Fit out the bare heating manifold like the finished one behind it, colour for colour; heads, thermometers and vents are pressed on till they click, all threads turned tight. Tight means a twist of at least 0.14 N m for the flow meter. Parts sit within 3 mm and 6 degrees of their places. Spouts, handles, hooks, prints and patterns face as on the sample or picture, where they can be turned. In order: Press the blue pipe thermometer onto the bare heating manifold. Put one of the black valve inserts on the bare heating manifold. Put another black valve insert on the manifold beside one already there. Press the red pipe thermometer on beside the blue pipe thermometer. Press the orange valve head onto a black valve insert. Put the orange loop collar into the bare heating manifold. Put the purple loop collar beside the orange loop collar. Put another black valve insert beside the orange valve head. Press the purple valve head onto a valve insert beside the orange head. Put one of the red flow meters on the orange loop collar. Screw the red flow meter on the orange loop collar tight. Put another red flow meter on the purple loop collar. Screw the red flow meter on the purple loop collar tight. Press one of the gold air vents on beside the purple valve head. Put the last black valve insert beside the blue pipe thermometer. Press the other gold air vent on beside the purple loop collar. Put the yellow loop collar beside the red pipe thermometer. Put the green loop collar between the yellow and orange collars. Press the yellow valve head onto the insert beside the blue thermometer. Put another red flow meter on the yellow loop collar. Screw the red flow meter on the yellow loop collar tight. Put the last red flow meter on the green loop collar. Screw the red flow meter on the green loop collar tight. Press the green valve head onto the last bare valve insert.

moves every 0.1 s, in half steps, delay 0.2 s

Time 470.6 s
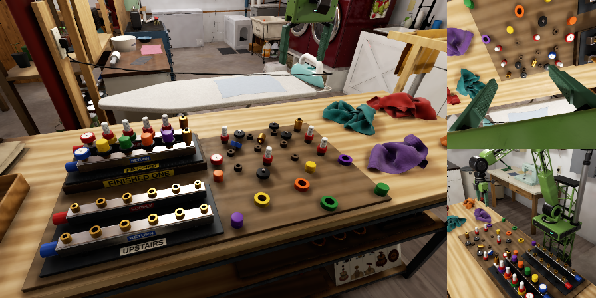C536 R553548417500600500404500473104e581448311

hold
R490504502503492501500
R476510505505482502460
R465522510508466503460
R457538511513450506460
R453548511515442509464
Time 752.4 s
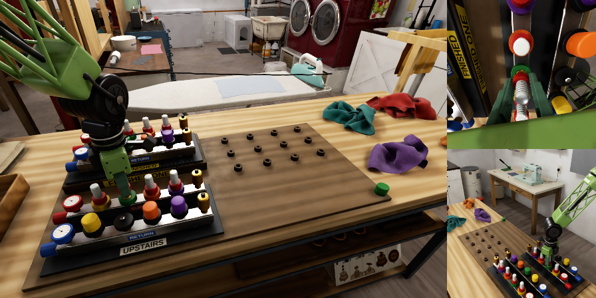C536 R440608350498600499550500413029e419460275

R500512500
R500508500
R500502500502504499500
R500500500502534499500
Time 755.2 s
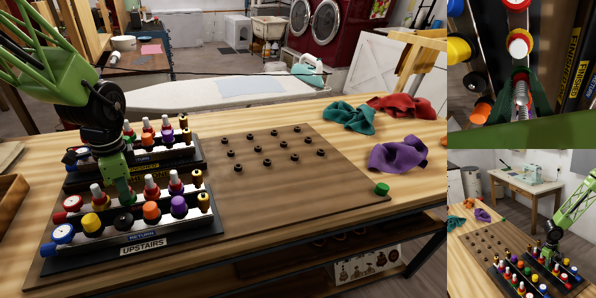C536 R440611350501600501461499592029e419460277

R502500499498580501500
R502500499498582501500
R502500499498582501500
R502500499498582501500
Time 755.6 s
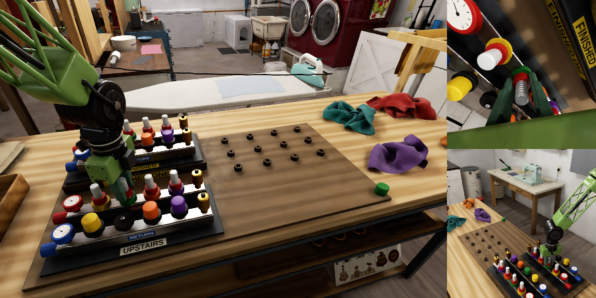C536 R440611350501600500520499598029e419460277

R502500499498584501500
R502500499498584501500
R502500499498584501500
R502500499498584501500
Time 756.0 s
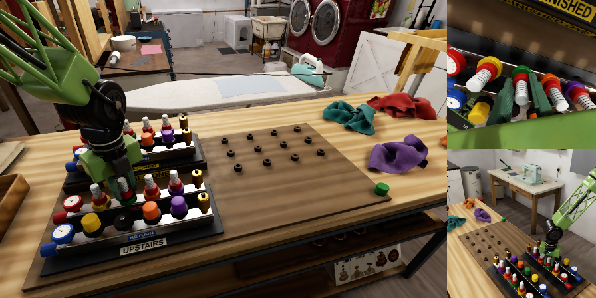C536 R440611350501600500573499568029e419461277

R502500499498584501500
R502500499498570501500
R502500499498538501500
hold
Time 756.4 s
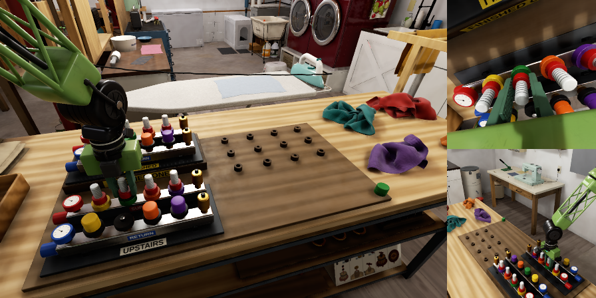C536 R440611350501600499599500512029e419461278

hold
R500500500499500503510
hold
hold
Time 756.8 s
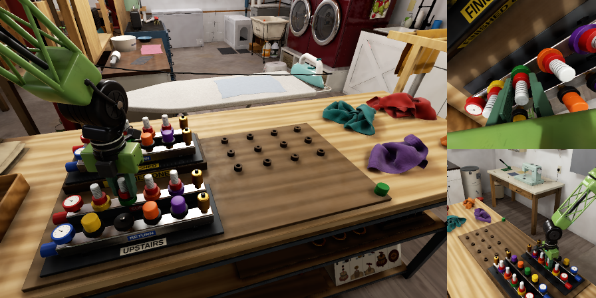C536 R440611350500600499600500495029e419461278

hold
R500500500500496500500
R500500500500472500500
R500500500500440500500
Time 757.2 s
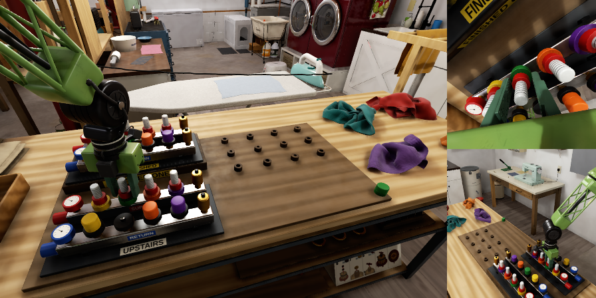C536 R440611350499600499600501494039e419461278

R502500499500422500500
R502500499500418500500
R500500500500418500500
R500500500500418500500
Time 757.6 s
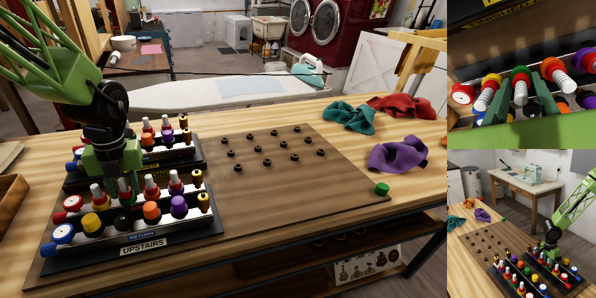C536 R440611350500600498595500532039e419461278

R500500500500418500500
R500500500500418500500
R500500500500418500500
R500500500500418500500
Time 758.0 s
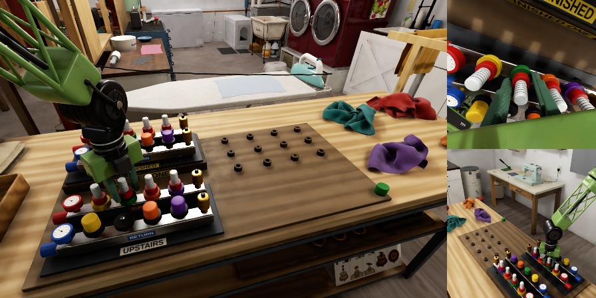C536 R440611350501600499559500581039e419461278

R500500500500418500500
R500500500500418500500
R500500500501418502500
R501500502498418501500
